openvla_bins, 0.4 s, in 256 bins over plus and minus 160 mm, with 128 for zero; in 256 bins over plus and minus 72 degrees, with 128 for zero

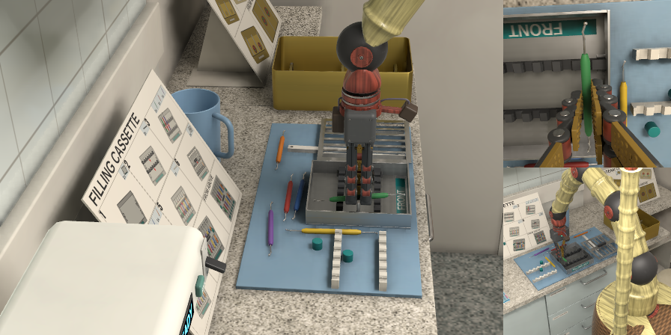R 190 44 1488, 5 85 52, -13 52 -84, 9. Camera 884, -4 -85 -52

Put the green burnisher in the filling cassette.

129 135 132 128 128 128 0
